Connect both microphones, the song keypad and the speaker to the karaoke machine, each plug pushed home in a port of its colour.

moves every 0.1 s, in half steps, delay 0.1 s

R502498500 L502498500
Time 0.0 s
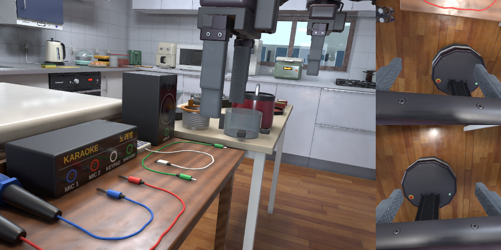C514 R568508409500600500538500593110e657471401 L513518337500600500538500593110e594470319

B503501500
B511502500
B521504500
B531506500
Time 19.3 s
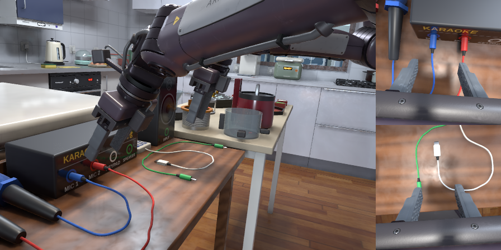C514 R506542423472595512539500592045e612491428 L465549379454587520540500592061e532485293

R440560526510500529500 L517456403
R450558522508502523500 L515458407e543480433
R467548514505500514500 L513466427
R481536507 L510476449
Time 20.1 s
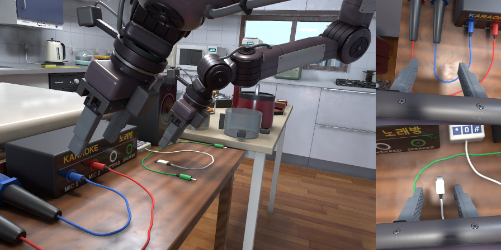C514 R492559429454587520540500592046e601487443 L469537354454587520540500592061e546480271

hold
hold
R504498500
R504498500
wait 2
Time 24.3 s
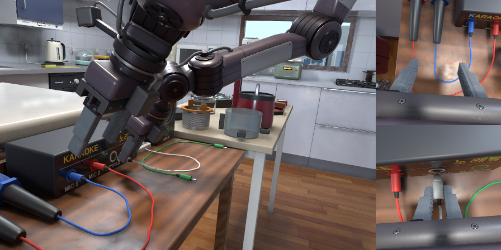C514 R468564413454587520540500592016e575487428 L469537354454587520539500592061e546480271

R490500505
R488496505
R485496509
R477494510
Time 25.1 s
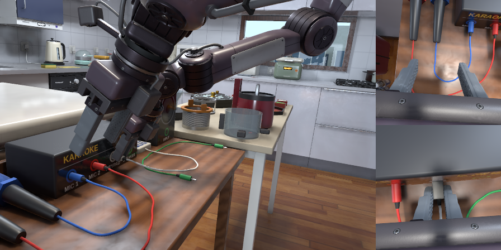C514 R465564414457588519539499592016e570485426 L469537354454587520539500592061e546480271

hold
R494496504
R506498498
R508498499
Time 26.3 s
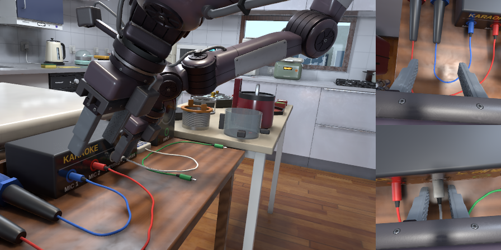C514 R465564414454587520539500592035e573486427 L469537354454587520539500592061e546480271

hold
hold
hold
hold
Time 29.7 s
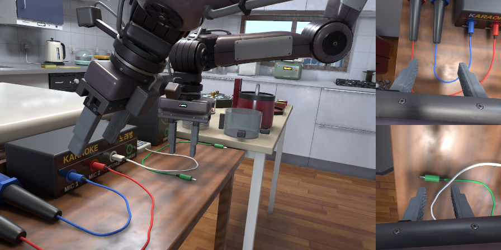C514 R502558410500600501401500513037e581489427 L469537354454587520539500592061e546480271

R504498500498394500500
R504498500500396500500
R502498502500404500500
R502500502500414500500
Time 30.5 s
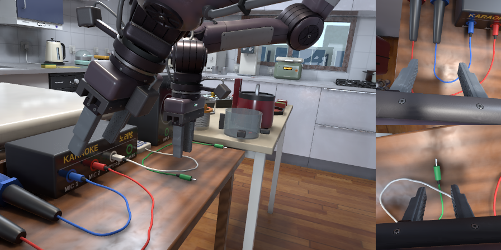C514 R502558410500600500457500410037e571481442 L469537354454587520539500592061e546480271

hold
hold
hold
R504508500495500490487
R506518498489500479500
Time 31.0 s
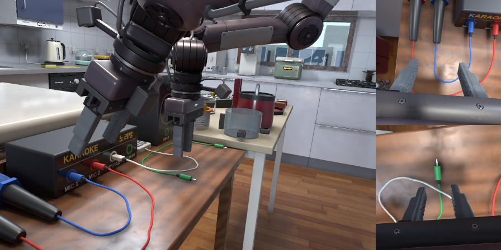C514 R502559410501600500459500409037e570481442 L469537354454587520539500592061e546480271

R506526496488500473500
R508530497486500471500
R508528499488500473500
R508526501490500475500e431458453
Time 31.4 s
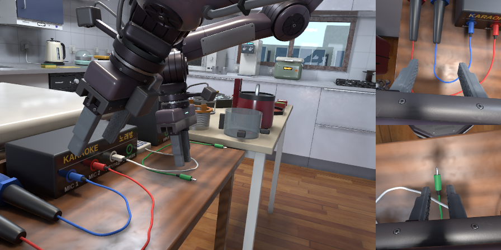C514 R503565409522597490459500409024e559476436 L468537354454587520539500592061e546480271

R508524501490500477500e430448447
R508522501491500481500e435444449
R512520499495500486500e458458467
R514516497e487486485
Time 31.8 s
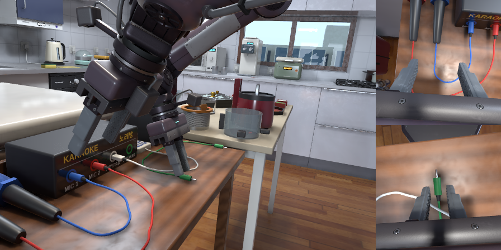C514 R503570409536592483459500409024e545466426 L469537354454587520539500592061e546480271

R512510501e502504498
R506502502500500500500e502504500
hold
R504498500
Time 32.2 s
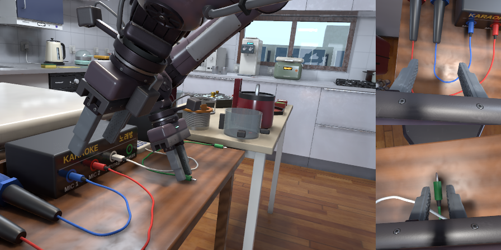C514 R505572409539590483459500409024e543465424 L469537354454587520539500592061e546480271

R504498500500500500476
hold
hold
hold
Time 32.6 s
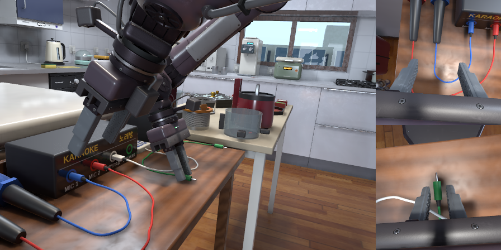C514 R504572409539590483459500409019e543464424 L469537354454587520539500592061e546480271

hold
hold
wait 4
R506496500
hold
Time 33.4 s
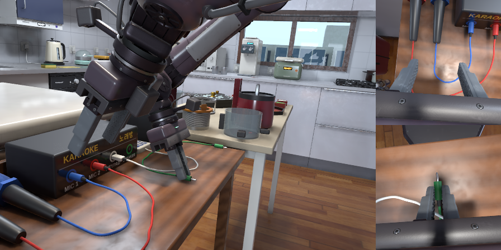C514 R504572409539590483459500409010e543464424 L469537354454587520539500592061e546480271

R506496500
hold
hold
R500492504505500512500e527528516
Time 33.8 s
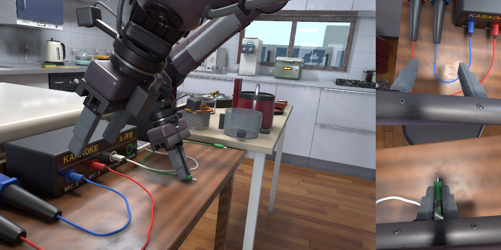C514 R505572409539590483459500409010e543465424 L469537354454587520539500592061e546480271

R500486504509500521500e560556534
R508484499509498521500e570560537
R508478501508500523500e572552533
R508470497510500525500e572544531
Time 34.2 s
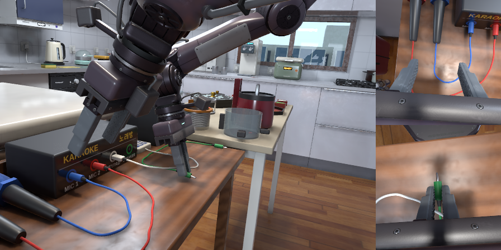C514 R504570409526596489459500409010e554474430 L469537354454587520539500592061e546480271

R510466497512500527500
R512462495514500531500
R515460493512504529500
R515468491507518517500
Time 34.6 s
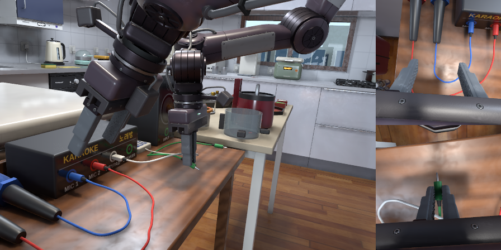C514 R507562408505600498458501409010e572483437 L469537354454587520539500592061e546480271

R510478495502536506500
R504490496500556502500
R502496498500572500500e519516463
R502498500500586500500
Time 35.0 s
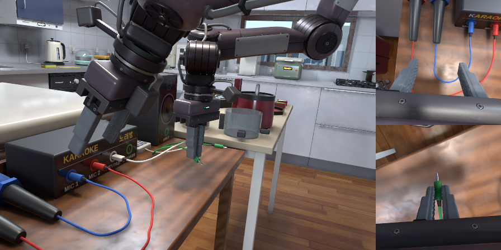C514 R509559407500600500431500428010e580487437 L469537354454587520539500592061e546480271

R502498500500596500500
R502498500502598500500
R502498500502598500500
R502500500500598500500
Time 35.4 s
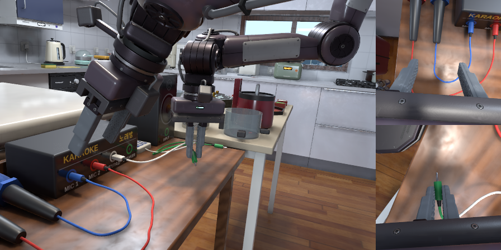C514 R509559407500600500400500491010e586490427 L469537354454587520539500592061e546480271

R502500500500598500500
R502498502502598500500
R502498502502598502500
R502500500500598502500
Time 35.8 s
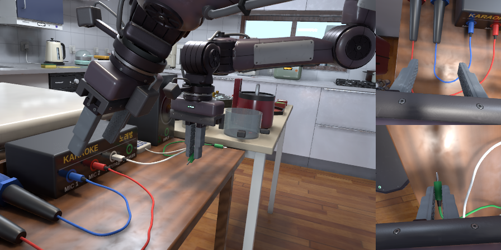C514 R509559407501600500422500562010e592492421 L469537354454587520539500592061e546480271

R502498500500600500500
R502498500500600500500
R502500500500594500500
R502498502502584502500
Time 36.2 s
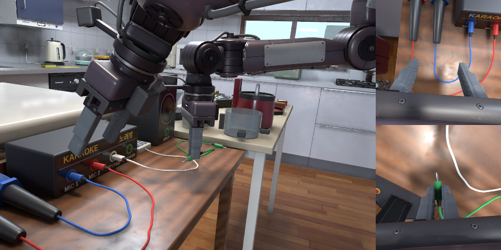C514 R509559407501600500486500599010e596493418 L469537354454587520539500592061e546480271

R498498502502572500500
R489500507500556500500
R477500516500538504500
R464500525505518514500
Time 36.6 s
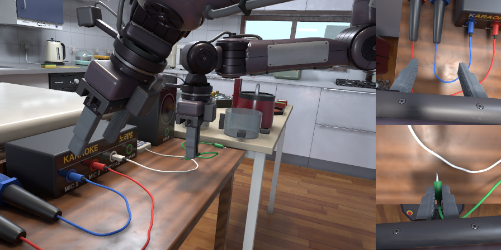C514 R507559408500600500535500594010e597493416 L469537354454587520539500592061e546480271

R454502533509506521500
R443506540510500525500
R437508544510498525500
R435510541510498525500
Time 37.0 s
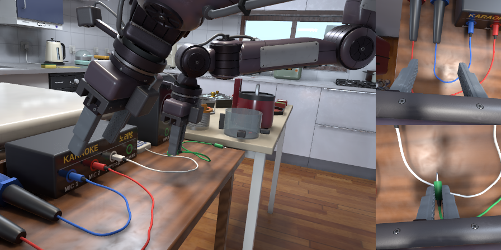C514 R495560416485599507540500592010e593492422 L469537354454587520539500592061e546480271

R437512540510500525500
R441514540510500525500
R447514534509500521500
R464510525507500517500
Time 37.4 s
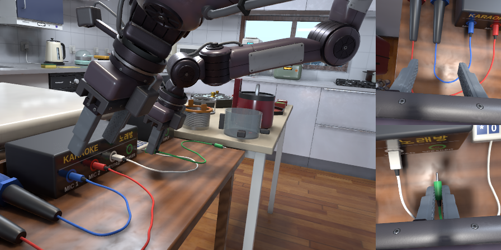C514 R481563425468594514540500592010e587490429 L469537354454587520539500592061e546480271

R479506515505500512500
R494502506
R500498500500500504500
hold
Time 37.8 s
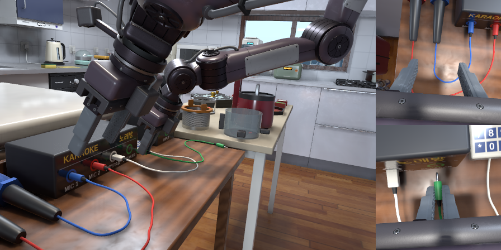C514 R477565427462591517540500592010e584489431 L469537354454587520539500592061e546480271

R502498500500500500500
hold
R498498502
R492498503
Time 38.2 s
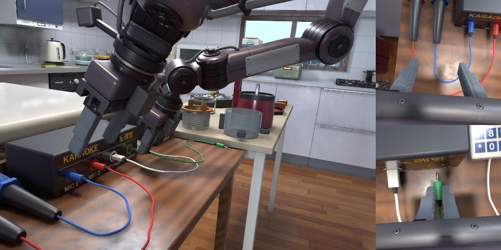C514 R477565427461591517540500592010e584489431 L469537354454587520539500592061e546480271

R488498505
R489498507
R487498509
R481496509
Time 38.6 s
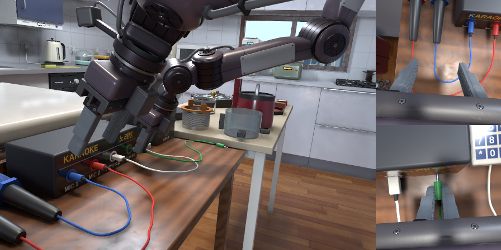C514 R474565429461591517540500592010e582489431 L469537354454587520539500592061e546480271

R477494510
R477494510
R477492510
hold
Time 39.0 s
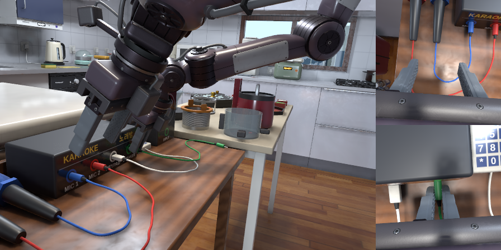C514 R471565430463591517539499592010e578488430 L469537354454587520539500592061e546480271

hold
R496494504
R506496498
R508496499
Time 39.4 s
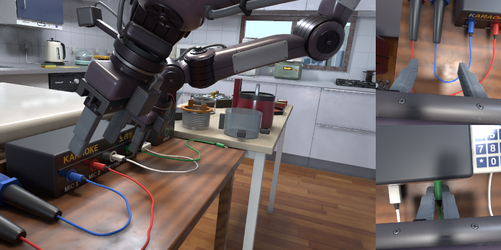C514 R471565430462591517540500592010e577487430 L469537354454587520539500592061e546480271

R508496497500498502500
hold
hold
R508498499500500500522
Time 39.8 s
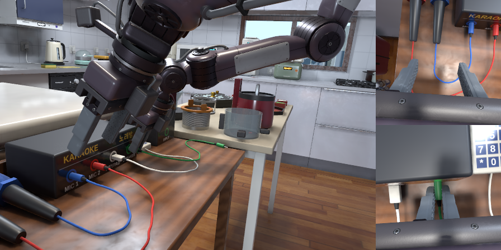C514 R471565430461591517539500592010e579488431 L468537354454587520539500592061e546480271

hold
hold
hold
R504496498
hold
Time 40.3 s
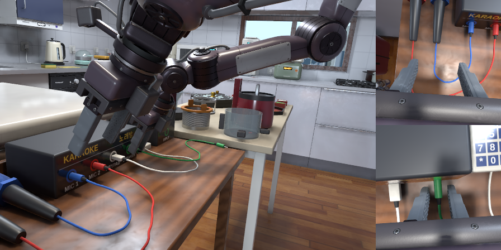C514 R472564430461590517539500592033e580488431 L469537354454587520539500592061e546480271

hold
hold
hold
hold
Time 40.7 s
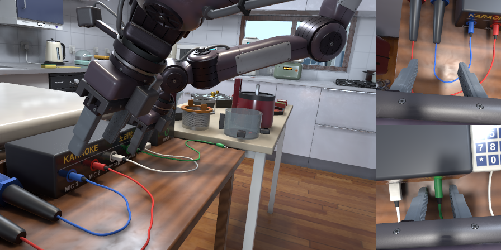C514 R472565429461591517539500592032e580488430 L469537354454587520539500592061e546480271

hold
hold
R502500502
R500502502
hold
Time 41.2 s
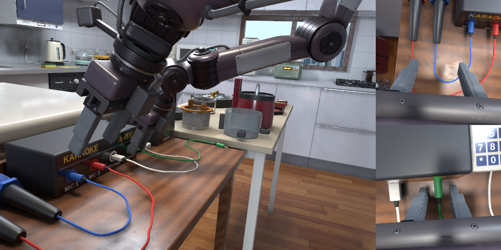C514 R472565430461591517539500592032e580488430 L469537354454587520539500592061e546480271

hold
hold
R508488499493500485500
R518476495488500471500
R533468490486500465500
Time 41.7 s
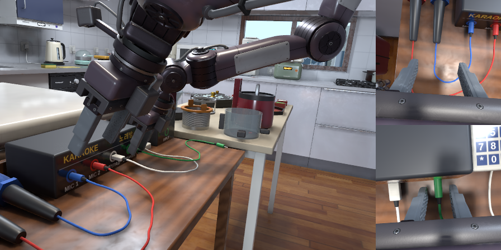C514 R472564429465593515539500592032e578488430 L469537354454587520539500592061e546480271

R551468492485500463492
R576472503484500465500
R595480521486502467500
R591490541491516479500
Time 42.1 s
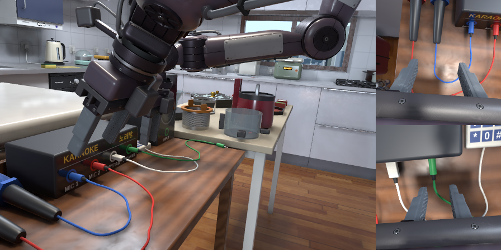C514 R482558428490599504539500592032e577488424 L468537354454587520539500592061e546480271

R574496553497532492500
R566500563498538498500
R561502569500540500500
R559502572500540500500
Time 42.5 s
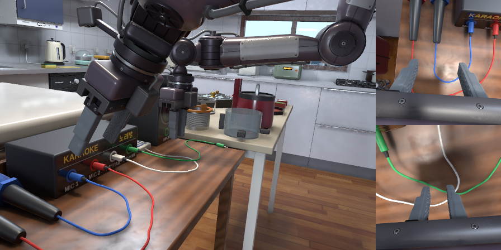C514 R500556439500600500556500583024e587491420 L469537354454587520539500592061e546480271

R557500576500538500500
R555500576500538498500
R553502574500538498500
R551502572502538500500
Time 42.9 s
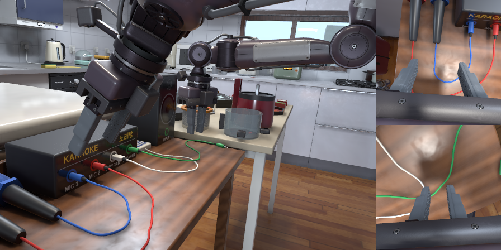C514 R512557455500600499578500562024e594492419 L469537354454587520539500592061e546480271

R549502568502538500500
R548500562500538500500
R546502555500538500500
R543504547502540500500
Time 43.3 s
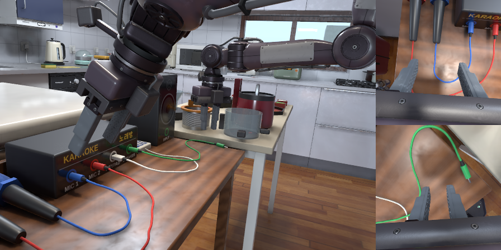C514 R523557470500600499593500537024e597493419 L469537354454587520539500592061e546480271

R537504537502542500500
R523502520500554500500
R508500507500568500500
R500498500500582500500
